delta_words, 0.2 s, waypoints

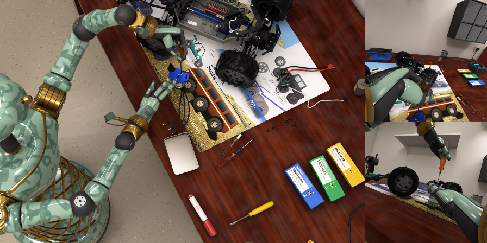R -126 1668 731, 2 69 73, 76 -48 44, 25, tips 46 87 63, 22 120 81, 4 129 86. L -27 1485 768, 39 61 -69, -80 -14 -59, 0, tips 13 -35 103, 15 -42 104, 6 -39 52. Camera 2443, -2 93 36, 100 2 0

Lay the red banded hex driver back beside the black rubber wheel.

R left 1 down 1 tipaway 0 close 1t500500500i500500500m498497504 L left 2 up 1 near 1 cw 9t503477488i502516492m500501501
